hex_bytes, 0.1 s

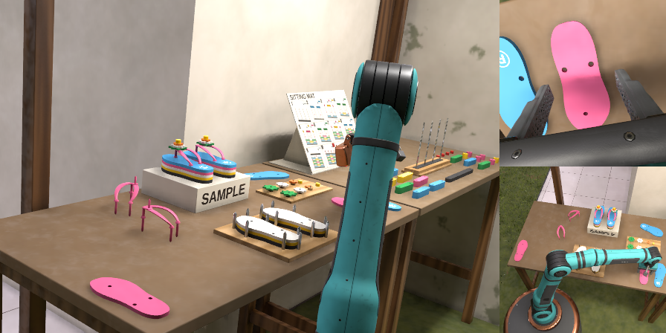R 400 468 1689, -1 100 0, -59 0 -80, 72. Camera 526, 3 25 97, 99 -11 0

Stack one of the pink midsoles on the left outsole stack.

7FC80180B800800800580
